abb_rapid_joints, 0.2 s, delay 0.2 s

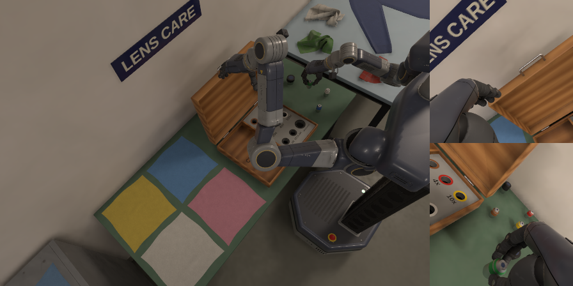R joints 63 42 -76 121 35 -86 20, 443 -175 127, 0 0 -100, 96 28 0, 17, tips 15 30 124, 24 63 126, 6 62 125, -10 43 56, -22 42 51. L joints 38 103 -36 78 66 -116 29, 519 244 486, 0 0 -100, -100 0 0, 96, tips 15 12 123, 21 -106 124, 4 -106 125, -13 -107 122, -28 -104 102. Torso joints 576. Base. Camera 104 732 1224, 39 -29 -87, -75 -66 -11
T_ROB_R: MoveAbsJ [62.7,41.6,-76.3,120.5,35.0,-86.4,20.2], vmax, fine, tool0;
T_ROB_R: g_MoveTo 16.9;
T_ROB_R: Set_thumb [15.1,30.4,124.3];
T_ROB_R: Set_index [23.7,62.8,125.9];
T_ROB_R: Set_middle [6.1,61.9,125.1];
T_ROB_R: Set_ring [-10.2,43.3,55.8];
T_ROB_R: Set_little [-21.9,42.0,51.0];
T_ROB_L: MoveAbsJ [38.4,103.2,-35.8,77.9,65.5,-115.5,28.8], vmax, fine, tool0;
T_ROB_L: g_MoveTo 96.0;
T_ROB_L: Set_thumb [15.1,12.0,123.1];
T_ROB_L: Set_index [21.1,-105.7,124.2];
T_ROB_L: Set_middle [4.0,-106.2,125.3];
T_ROB_L: Set_ring [-12.5,-106.9,121.5];
T_ROB_L: Set_little [-28.1,-104.4,102.2];
Set_torso [576.1];
Set_base [0.0,0.0,0.0];

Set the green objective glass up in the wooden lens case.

T_ROB_R: MoveAbsJ [42.5,43.1,-74.5,117.7,26.8,-89.8,33.6], vmax, fine, tool0;
T_ROB_R: g_MoveTo 2.3;
T_ROB_R: Set_thumb [16.1,40.8,121.4];
T_ROB_R: Set_index [22.6,56.5,124.1];
T_ROB_R: Set_middle [6.0,57.1,123.3];
T_ROB_R: Set_ring [-10.2,43.0,55.7];
T_ROB_R: Set_little [-21.5,41.8,51.2];
T_ROB_L: MoveAbsJ [38.4,103.3,-35.7,77.8,65.5,-115.6,28.8], vmax, fine, tool0;
